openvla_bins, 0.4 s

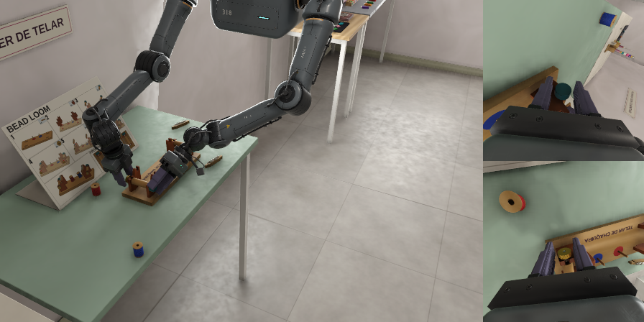R -391 57 1482, 9 67 74, 41 -70 58, 36. L -283 87 1445, -61 78 -15, -24 -37 -90, 41. Base. Camera 952, 1 -82 -57

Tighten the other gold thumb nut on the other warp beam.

127 127 130 47 105 160 98 128 128 128 199 147 101 112 128 128 128
